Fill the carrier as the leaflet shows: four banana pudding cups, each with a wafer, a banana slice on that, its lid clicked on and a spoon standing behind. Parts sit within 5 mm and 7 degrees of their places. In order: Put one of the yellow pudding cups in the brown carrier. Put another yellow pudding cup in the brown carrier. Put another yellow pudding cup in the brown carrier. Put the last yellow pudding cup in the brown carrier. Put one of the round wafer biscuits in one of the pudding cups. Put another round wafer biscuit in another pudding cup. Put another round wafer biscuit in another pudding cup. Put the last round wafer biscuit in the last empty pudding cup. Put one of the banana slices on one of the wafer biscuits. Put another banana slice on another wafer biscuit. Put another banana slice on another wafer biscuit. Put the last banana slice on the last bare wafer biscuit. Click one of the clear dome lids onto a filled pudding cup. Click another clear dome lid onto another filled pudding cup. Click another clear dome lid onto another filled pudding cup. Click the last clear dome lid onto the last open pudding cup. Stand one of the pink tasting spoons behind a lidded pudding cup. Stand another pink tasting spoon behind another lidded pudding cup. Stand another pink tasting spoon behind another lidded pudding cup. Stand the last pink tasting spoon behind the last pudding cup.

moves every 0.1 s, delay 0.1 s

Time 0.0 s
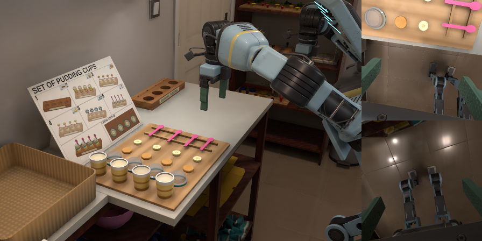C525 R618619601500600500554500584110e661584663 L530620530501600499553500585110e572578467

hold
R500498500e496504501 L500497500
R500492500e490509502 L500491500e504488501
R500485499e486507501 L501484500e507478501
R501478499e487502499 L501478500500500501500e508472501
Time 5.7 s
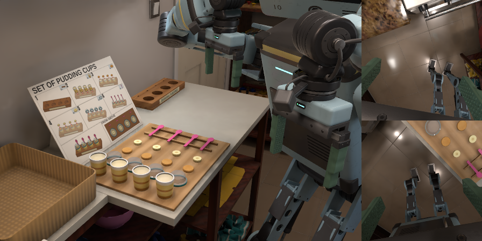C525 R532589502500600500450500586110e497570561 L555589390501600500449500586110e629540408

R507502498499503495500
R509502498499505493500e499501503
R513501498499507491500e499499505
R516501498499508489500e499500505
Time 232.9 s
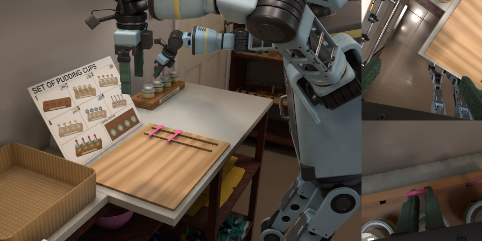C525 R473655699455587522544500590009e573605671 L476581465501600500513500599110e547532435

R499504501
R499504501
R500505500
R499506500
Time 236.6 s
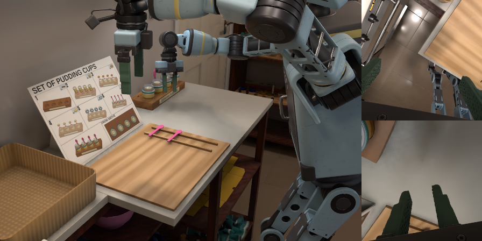C525 R493653636504595470596505528030e567612664 L476581465501600500513500599110e547532435

R506507463486513500500e513514502
R505506463486513501500e515514503
R505506464486513501500e516516502
R505506464485513501500e517517501
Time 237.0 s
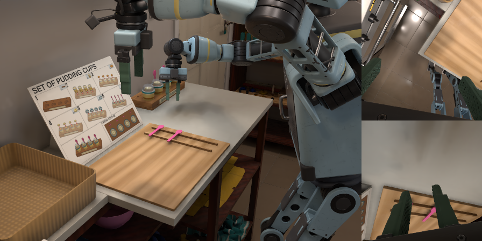C525 R496655621498588453599507510030e572617664 L476581465501600500513500599110e547532435

R505506464485513502500
R504506464486513502500
R505506464486513501500
R504505465486513502500
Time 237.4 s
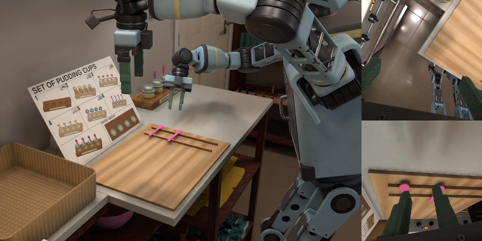C525 R498658606486576437599508488030e579625664 L476581465501600500513500599110e547532435

R504505465485513502500
R504505465485513502500
R504505467487512502500
R504504472489511501500
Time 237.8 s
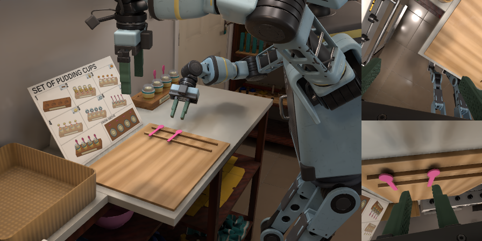C525 R500660590472561426595504468030e587633662 L476581465501600500513500599110e547532435

R503503480492508501500
R501502488495505501500
R500500495497502500500
R500500499
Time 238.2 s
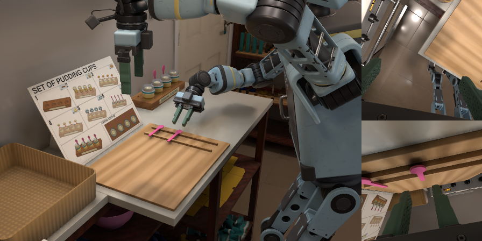C525 R502662581461550423589500455030e592639659 L476581465501600500513500599110e547532435

hold
hold
hold
R497503495
R494507489
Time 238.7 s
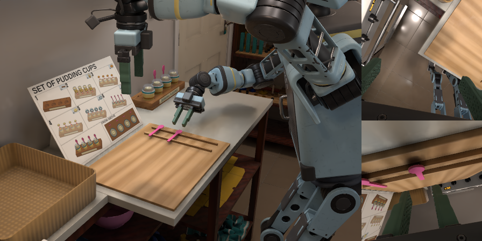C525 R502662581461550422590500455030e592639659 L476581465501600500513500599110e547532435

R492512484500501500500
R492516483
R495516488
R498513495
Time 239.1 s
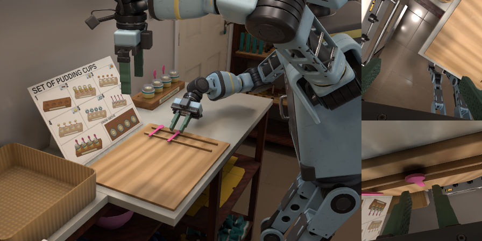C525 R499666575461550423589500455030e589643654 L476581465501600500513500599110e547532435

R500507500
hold
R500500500
R500500500500500500470
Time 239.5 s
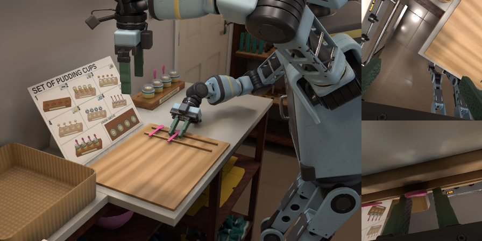C525 R498670573461550423589500455030e589644652 L476581465501600500513500599110e547532435

hold
hold
hold
hold
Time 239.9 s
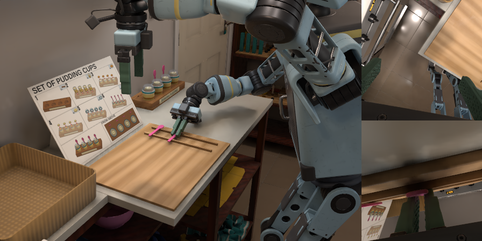C525 R498670573461550423589500455009e589644652 L476581465501600500513500599110e547532435

hold
R499493500501500500500
R499485502502499500500
R497475510505496500500
R496470519508492499500
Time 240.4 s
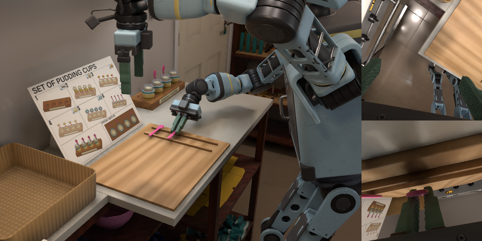C525 R498666574462552423590501456009e588643653 L476581465501600500513500599110e547532435

R494474527511489498500
R494482530513488498500
R493486531513487498500
R493488532514487498500
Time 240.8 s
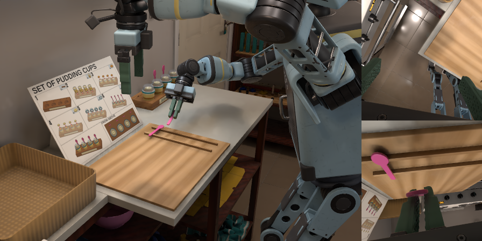C525 R496655586475565428596506472009e580633658 L476581465501600500513500599110e547532435

R493488533514487499500
R493488532514487499500
R493488533514487498500
R493487533514487498500
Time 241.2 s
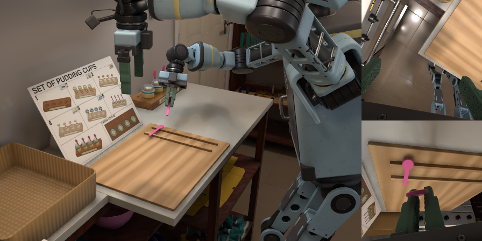C525 R492650600489579440599509493009e571623660 L476581465501600500513500599110e547532435

R493487533514487498500
R493488533515487498500
R492487533514487499500
R492487534514487499500
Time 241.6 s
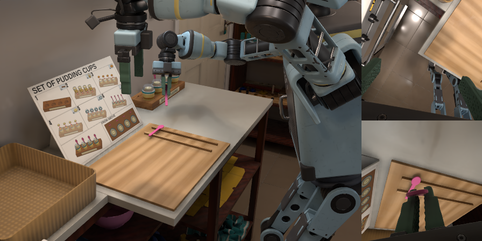C525 R488644616502591459598505517009e560611658 L476581465501600500513500599110e547532435

R492487534514487500500
R491486533514487501500e488476498
R491486534514486502500
R491487534514486504500
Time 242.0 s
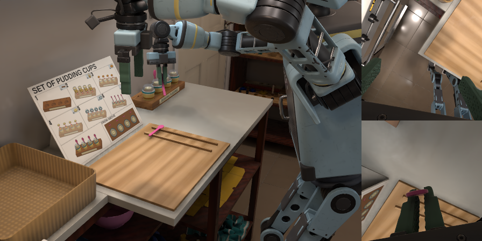C525 R484638631506598480593502537009e555601657 L476581465501600500513500599110e547532435

R490489533513487505500
R489490534512487506500
R489493534511487507500
R489495533511487509500
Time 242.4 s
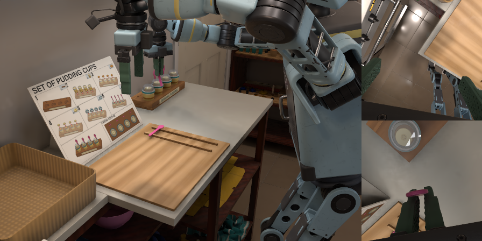C525 R480634644500600497585501553009e554597657 L476581465501600500513500599110e547532435

R489497532511486509500
R488497532510486509500
R488498532510487509500
R488500532510487510500
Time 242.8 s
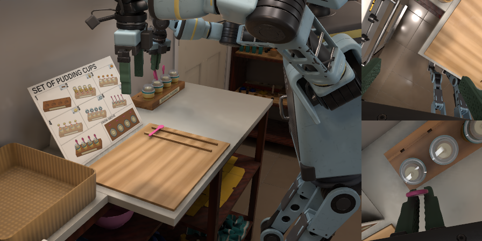C525 R474632658486598511572503570009e557595661 L476581465501600500513500599110e547532435

R488500531510486510500
R488499531510486510500e513498511
R488499530509487510500
R489501528508488510500
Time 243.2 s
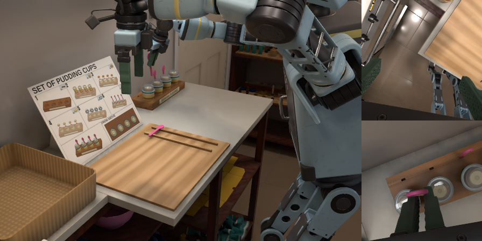C525 R468632673465591521553501585009e563595666 L476581465501600500513500599110e547532435

R492511521505491508500
R494523514503494505500
R497536508502497503500
R499542502
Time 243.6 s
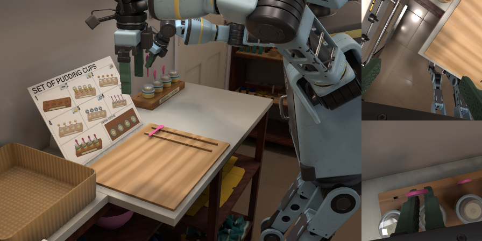C525 R465639680456587522545500589009e566597668 L476581465501600500513500599110e547532435

R500534500
R501521499
R501510500
hold
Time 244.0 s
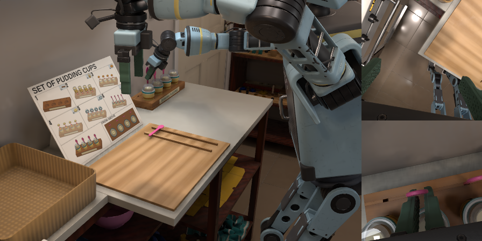C525 R465652680455587522545500590009e567603667 L476581465501600500513500599110e547532435

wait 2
R500501499
R500503499
R499505499
R498506500
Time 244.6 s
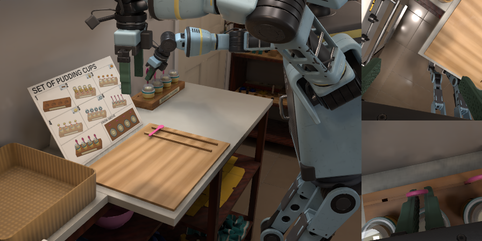C525 R465653680455587522545500589009e567604667 L476581465501600500513500599110e547532435

R498505501
R497504502
R497503502
R498504502
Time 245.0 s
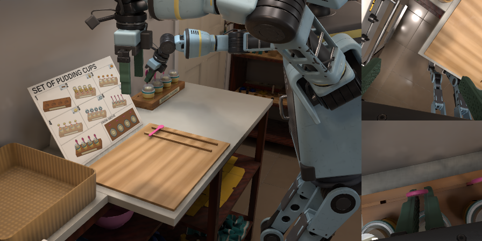C525 R464655680455587522545500590009e566605666 L476581465501600500513500599110e547532435

R499504501
R499505501
R499505501
R499505500
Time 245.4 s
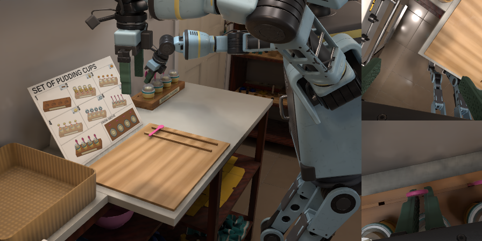C525 R464656681456587522545500589009e565606665 L476581465501600500513500599110e547532435

R499506500
R499506500
R499506500
hold
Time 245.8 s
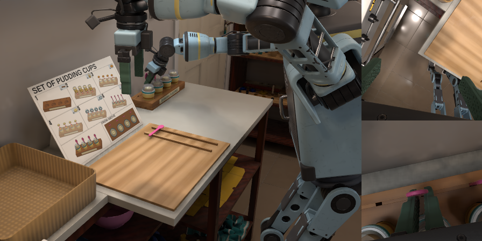C525 R464659681456587522545500589009e565606664 L476581465501600500513500599110e547532435

hold
hold
R499500500500500501517
hold
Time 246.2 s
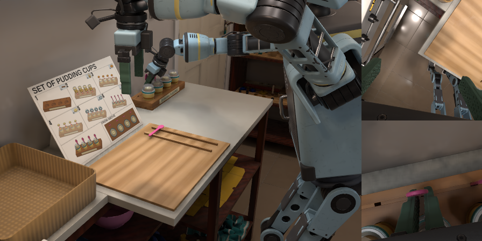C525 R464660681456587522545500589009e565607664 L476581465501600500513500599110e547532435

hold
hold
R501499500
R504493498
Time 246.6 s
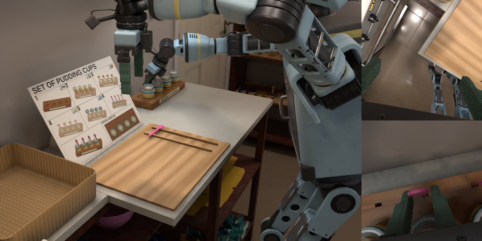C525 R463660681455586522545501589026e565607664 L476581465501600500513500599110e547532435

R507485496e507491508
R509472495e509486511
R509464493499501499504e507485509
R508469488496505495500e497487502
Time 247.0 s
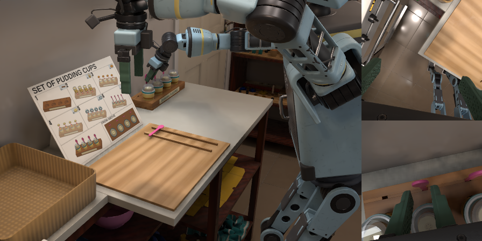C525 R467649678455587522545501589026e569602669 L476581465501600500513500599110e547532435

R506477482494510492500
R506488477492512491500
R506495475491513490500
R507500475491514489500
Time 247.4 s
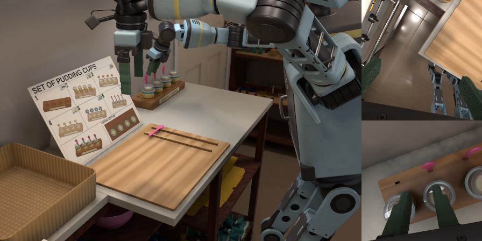C525 R470642671468593519557503582030e565599667 L476582465501600500513500599110e547532435

R507502474491513490500
R507502473491513490500
R507503473490514490500
R506504473489513491500
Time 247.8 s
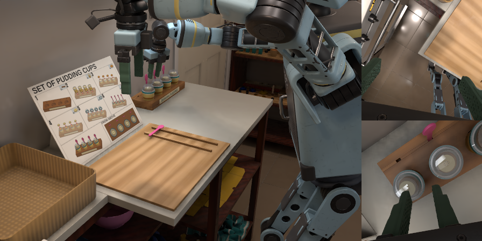C525 R473643659487599510573503568030e558599661 L476581465501600500513500599110e547532435

R507505473489513491500
R507506473489513492500
R506507473489513493500
R505509473488513494500
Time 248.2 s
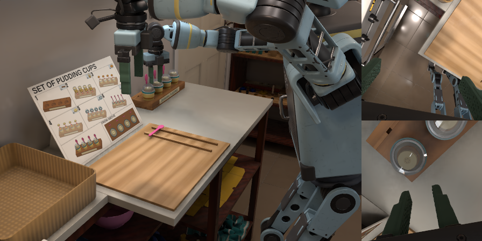C525 R477645647500600495586502552030e554600655 L476581465501600500513500599110e547532435

R505509472487514495500e499507497
R505509471487514496500
R504508472487513497500
R504509472486513498500
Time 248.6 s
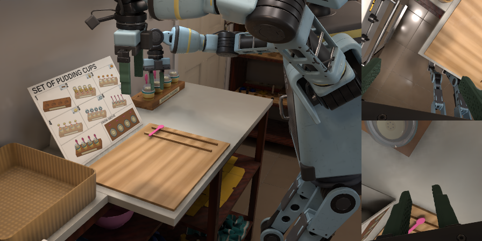C525 R479650634505596473595503530030e554605653 L476581465501600500513500599110e547532435

R503509472486513499500
R503508472486513500500
R503508472486513501500
R503508472486513502500
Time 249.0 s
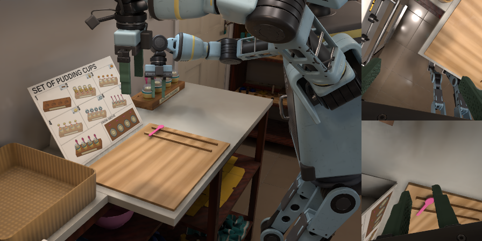C525 R481653623500589455599506512030e557611654 L476581465501600500513500599110e547532435

R503508473486513502500
R502507473486513501500
R502507473486512501500
R501507473486512502500
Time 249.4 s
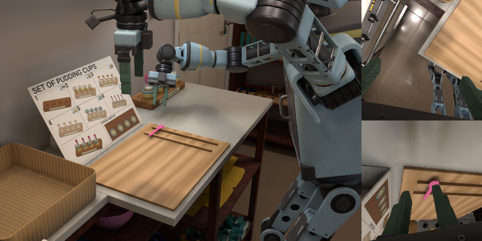C525 R482656611488578438599508491030e564621656 L476581465501600500513500599110e547532435

R502507474486513502500e520519502
R502507474486513502500
R502507474486513502500
R501507475486512501500
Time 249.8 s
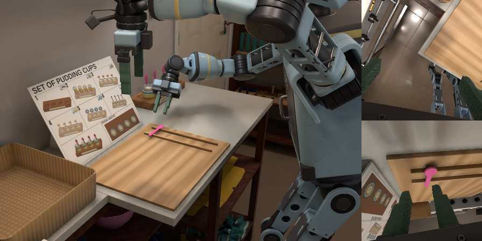C525 R483659598472561426595505468030e574632656 L476581465501600500513500599110e547532435

R501506478488511501500
R501504484491508501500
R501502491495505501500
hold
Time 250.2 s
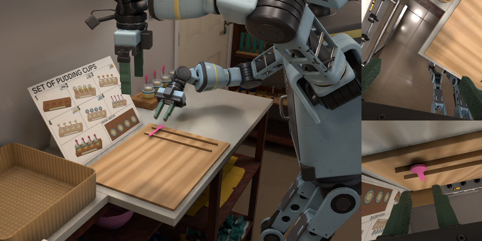C525 R484661591463551423590500457030e579637654 L476581465501600500513500599110e547532435

R500500499499500500500
hold
hold
R498504495
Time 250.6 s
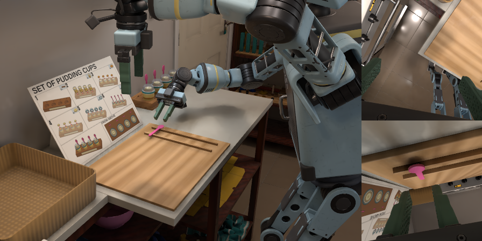C525 R484661591462550422590500456030e580638654 L476581465501600500513500599110e547532435

R495507489500501500500
R492512484
R491516483
R494515488
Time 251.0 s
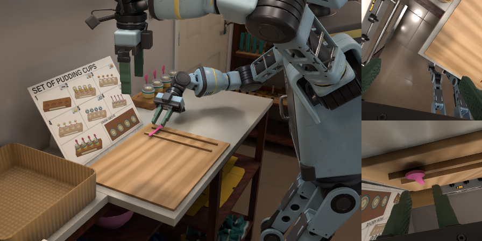C525 R481665585461550422589500455030e578640650 L476581465501600500513500599110e547532435

R498512496
R500508500
hold
R500500500500501500500
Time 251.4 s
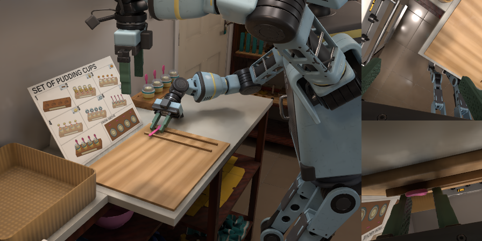C525 R480670583461550422589500455030e577642647 L476581465501600500513500599110e547532435

R500500500500501500470
hold
hold
hold
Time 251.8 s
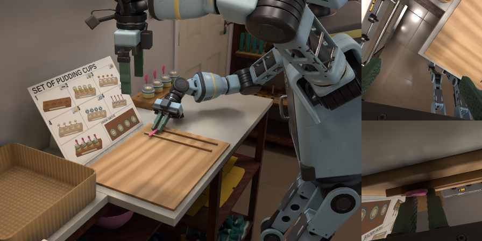C525 R480670583460550423589500454009e577642647 L476581465501600500513500599110e547532435

hold
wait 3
R500493500501499500500
R500485502502499500500
R499476508505496500500
